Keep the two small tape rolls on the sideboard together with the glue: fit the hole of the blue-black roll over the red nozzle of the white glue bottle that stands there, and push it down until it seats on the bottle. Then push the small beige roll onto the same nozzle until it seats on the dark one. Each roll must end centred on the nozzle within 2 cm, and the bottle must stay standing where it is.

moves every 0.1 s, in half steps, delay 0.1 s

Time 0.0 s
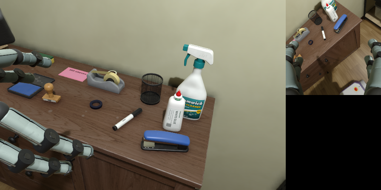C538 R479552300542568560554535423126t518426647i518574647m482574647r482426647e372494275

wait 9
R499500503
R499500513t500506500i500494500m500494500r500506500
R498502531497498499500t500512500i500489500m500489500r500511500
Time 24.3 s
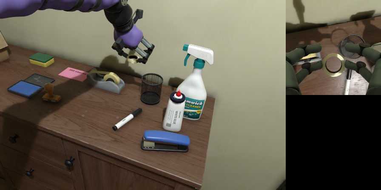C538 R506588414526585545586500449038t518473631i518527631m482528631r482472631e446523316

R560490410499510503500
R561492412498510501500
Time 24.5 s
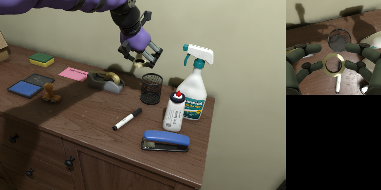C538 R511587406527586544585500447038t518473631i518527631m482528631r482472631e447521310

R562496414498510501500
R561498418498508501500
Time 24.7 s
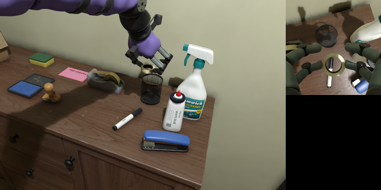C538 R519586394529586542582501443038t518473631i518527631m482528630r482472631e448519304

R558500426498508501500m500494499e521504463
R551502440e522508469
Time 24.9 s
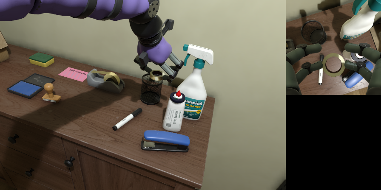C538 R526586384530586541580501440038t518473631i518527631m482528630r482472631e450519300

R542502454500504500500e517510478
R528502469m500494498r500506498
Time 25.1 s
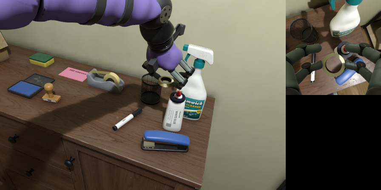C538 R532586377531587540579500438038t518473631i518527631m482528631r482472631e453520296

R518502482
R510502492
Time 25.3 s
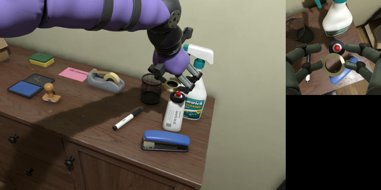C538 R535586373531586540578501438038t518473631i518527631m482527631r482472631e454521294

R501500497
hold
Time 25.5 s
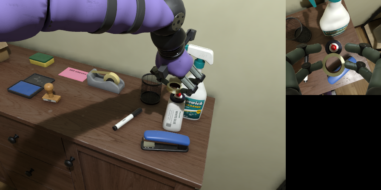C538 R537586372531586540578501438038t518473631i518527631m482527631r482472631e455521294

R500498500
hold
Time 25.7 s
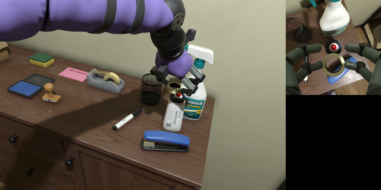C538 R537586372531586539578500438038t518473631i518527631m482527631r482472631e454521294

R501500502
R504498505
R509500511m500494497r500507498
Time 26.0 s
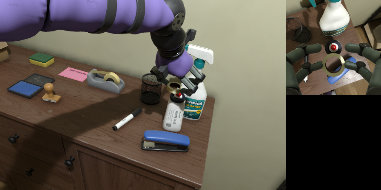C538 R537586372531586539578500438038t518473631i518527631m482527631r482472631e455521294

R515500520
R522506526
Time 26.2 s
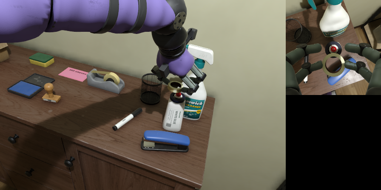C538 R537586373531586539578500438038t518473631i518527631m482527631r482472631e455522295

R520518526
R515528520500502500500
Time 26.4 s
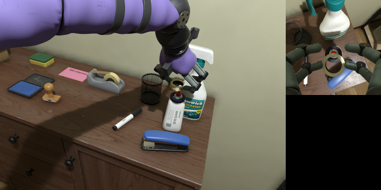C538 R540587376531587539578500438038t518473631i518527631m482527630r482472631e457526298

R508532510
R503532503m500494498
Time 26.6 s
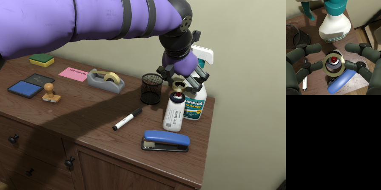C538 R542590379531587539578501437038t518473631i518527631m482527630r482472631e459529301

R500528500
R498520501
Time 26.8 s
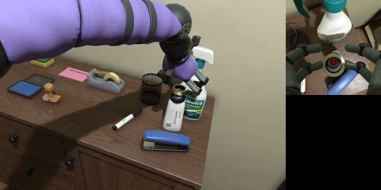C538 R542594379531587539578500437038t518473631i518527631m482527630r482472631e460530301

R500514500
R500510500
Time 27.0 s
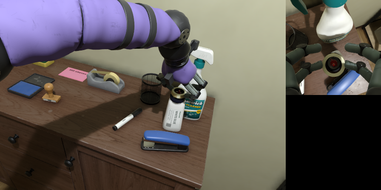C538 R542596379531587539578500437038t518473631i518527631m482527630r482472631e460530301

R500508500
hold
